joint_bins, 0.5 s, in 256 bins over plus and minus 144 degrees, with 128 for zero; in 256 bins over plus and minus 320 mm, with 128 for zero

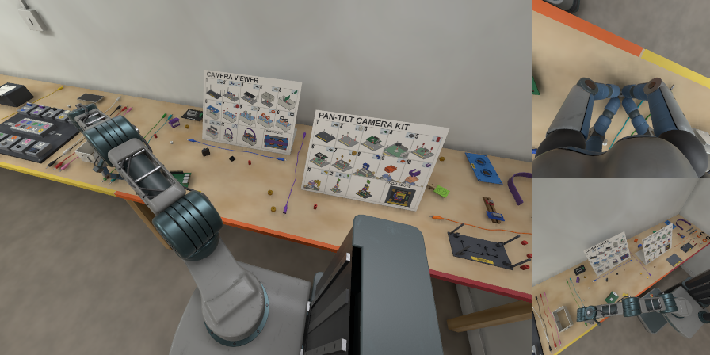R joints 37 -11 61 51 -1 68 -3, 664 -333 24, 0 1 -100, 92 -39 0, 12, tips 0 -16 155, 15 0 155, 0 15 155, -15 0 155. Torso joints 552. Base. Head -74 50. Camera -40 89 720, 17 -61 -77, -96 -27 0

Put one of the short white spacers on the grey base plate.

128 128 129 128 128 127 128 37 128 126 129 131 128 130 128 131 130 125 128 130 128 128 128 128 128 128
